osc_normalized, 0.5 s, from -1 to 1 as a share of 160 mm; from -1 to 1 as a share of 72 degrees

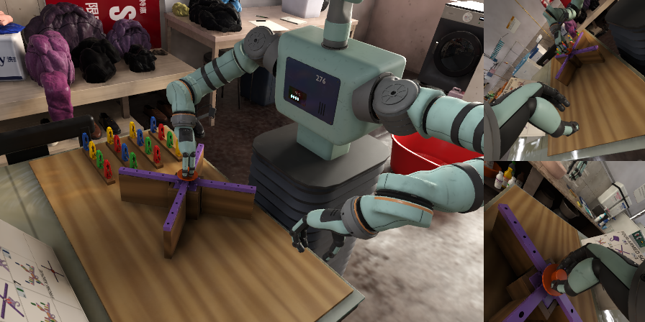R 418 -83 142, 2 2 -100, 50 86 3, 16, tips 13 22 105, 18 51 105, 4 50 104. L 415 337 227, 0 -1 -100, -34 94 -1, 31, tips 12 -18 104, 18 -61 105, 4 -62 105. Base. Camera 831 577 703, -56 -62 -55, -78 62 9

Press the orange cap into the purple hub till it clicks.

[0.001, -0.004, 0.049, 0.002, 0.001, 0.000, 0.97, 0.000, 0.000, 0.000, 0.000, 0.000, 0.000, -0.004, -0.001, -0.006, 0.001, -0.003, 0.001, 0.000, 0.000, 0.000, 0.23, 0.000, 0.000, 0.000, 0.000, 0.000, 0.000, 0.000, 0.000, 0.000, 0.000, 0.000, 0.000]
